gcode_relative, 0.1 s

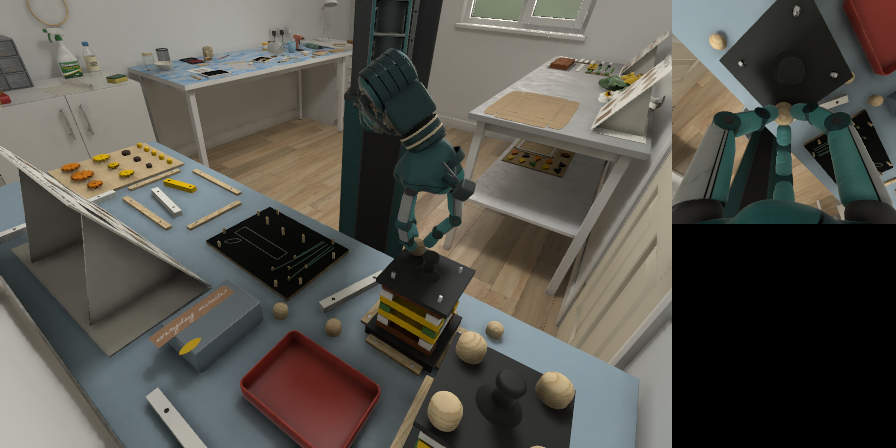R 434 115 159, 12 4 -99, -4 -100 -5, 18, tips 0 -16 152, 15 9 154, -15 9 153. Base. Camera 900 75 501, -80 -16 -58, -23 97 3

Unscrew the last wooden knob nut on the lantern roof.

G91 G1 X-0.4 Y-0.2 Z4.7 A0.1 B0.0 C0.3 S5.4
